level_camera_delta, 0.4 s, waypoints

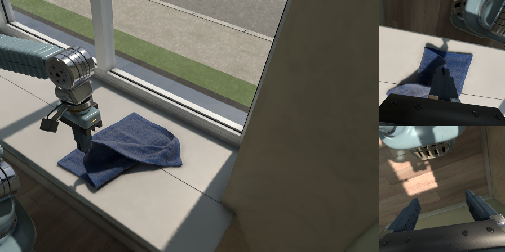R -331 500 153, 0 100 0, 65 0 76, 94. L -206 522 497, 0 100 0, -85 0 52, 3. Camera 1311, 8 65 76, 99 -13 0

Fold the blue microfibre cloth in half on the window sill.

R500500500500500500500 L483508507500502500501
